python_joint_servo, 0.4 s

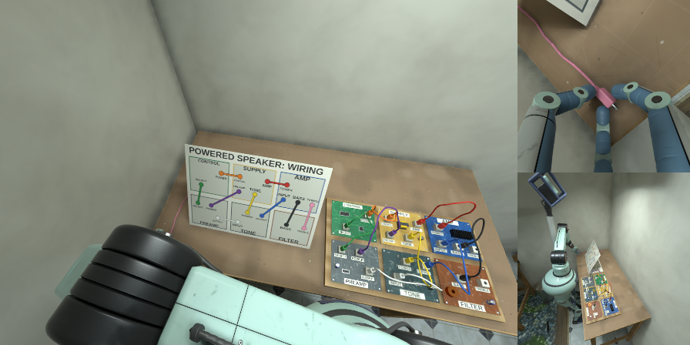R joints -85 61 88 -61 43 -49, 160 565 19, 53 4 -85, -84 -7 -53, 24, tips 0 -20 147, 18 9 146, -18 9 146. Torso joints 316. Base. Camera 37 223 754, 53 11 -84, 20 -98 0
arm.servo_j([-1.486, 1.067, 1.533, -1.056, 0.744, -0.860])
arm.gripper.move(0.024)
arm.move_thumb(0.000, -0.020, 0.147)
arm.move_index(0.018, 0.009, 0.146)
arm.move_middle(-0.018, 0.009, 0.146)
torso.move(0.316)
base.move(0.000, 0.000, 0.000)

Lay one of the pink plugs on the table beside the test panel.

arm.servo_j([-1.486, 1.076, 1.529, -1.060, 0.742, -0.855])
arm.gripper.move(0.008)
arm.move_thumb(0.000, -0.011, 0.147)
arm.move_index(0.010, 0.006, 0.147)
arm.move_middle(-0.010, 0.006, 0.147)
